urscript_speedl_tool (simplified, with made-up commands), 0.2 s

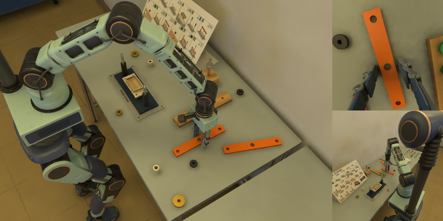R 120 1144 694, -1 100 0, -51 -1 86, 48. Base. Camera 1168, -1 81 59, 100 1 0

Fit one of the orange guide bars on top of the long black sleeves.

speedl(in_tool([0.000, 0.000, 0.000, 0.00, 0.00, 0.00]), a=5)
rq_move(211)
set_base([0.000, 0.000, 0.00])
